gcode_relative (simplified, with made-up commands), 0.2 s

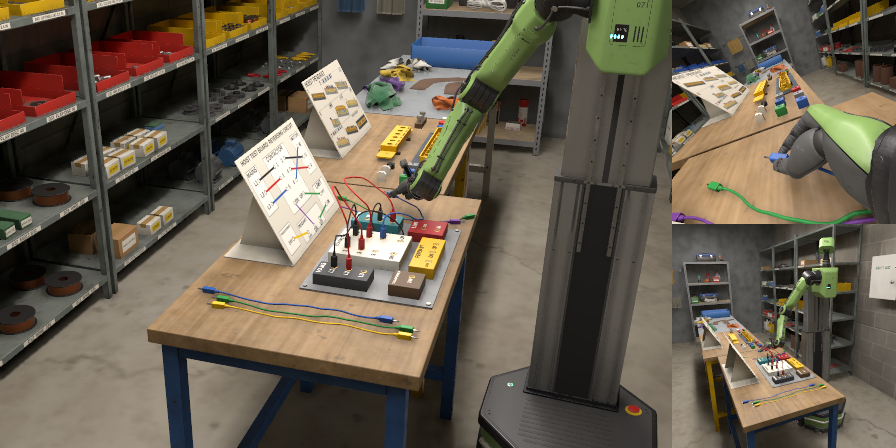R -44 -582 849, -26 -79 -56, -95 30 2, 1, tips 16 35 125, 16 58 126, 7 45 63, -10 43 56. Base. Camera 2037 -8 1676, -86 -31 -40, -35 94 1

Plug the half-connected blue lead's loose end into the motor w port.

G91 G1 X0.7 Y4.3 Z7.6 A-0.8 B0.8 C-0.9 S0.0
